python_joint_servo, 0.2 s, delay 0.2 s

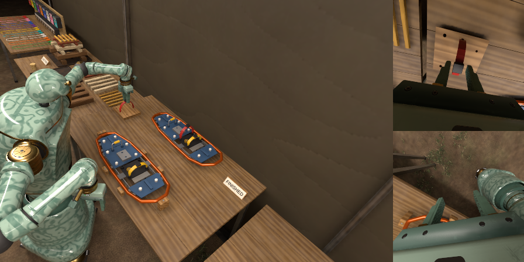R joints 102 89 -69 134 -124 130 97, 358 -372 952, 0 -1 -100, -99 13 0, 66. L joints 92 87 -68 112 136 -124 -79, 424 460 921, -1 1 -100, 55 -84 -1, 35. Torso joints 203. Base. Camera 572 -970 1829, 19 76 -62, 98 -14 12
right.servo_j([1.773, 1.552, -1.200, 2.337, -2.169, 2.262, 1.695])
right.gripper.move(0.066)
left.servo_j([1.606, 1.518, -1.180, 1.949, 2.376, -2.166, -1.372])
left.gripper.move(0.035)
torso.move(0.203)
base.move(0.000, 0.000, 0.000)

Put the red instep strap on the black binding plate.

left.servo_j([1.593, 1.525, -1.185, 1.954, 2.351, -2.135, -1.395])
